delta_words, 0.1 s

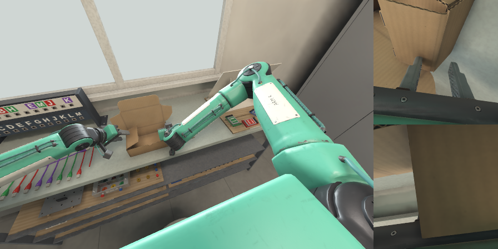R -111 510 488, -30 49 82, -94 0 -34, 2. L -314 478 397, 26 72 64, -81 53 -27, 42. Base. Head -20 45. Camera 1356, 0 71 71, 100 0 0

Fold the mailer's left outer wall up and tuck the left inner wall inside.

R down 7 away 1 tipaway 0 close 2 L right 13 down 8 away 11 tipaway 2 ccw 3 tipleft 15 open 1 B500500500
